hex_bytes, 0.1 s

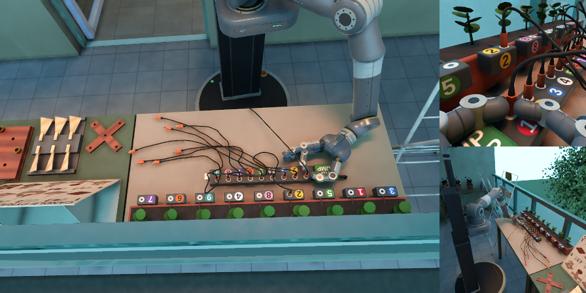R 243 958 326, -76 17 -63, -63 6 77, 4, tips 0 -16 159, 30 95 177, 0 11 161, -30 95 176. Base. Camera 1009, -6 91 41, 100 7 0

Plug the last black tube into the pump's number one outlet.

80E7EF809800800800FFF8007A083A80080080080088C853800800800800800800
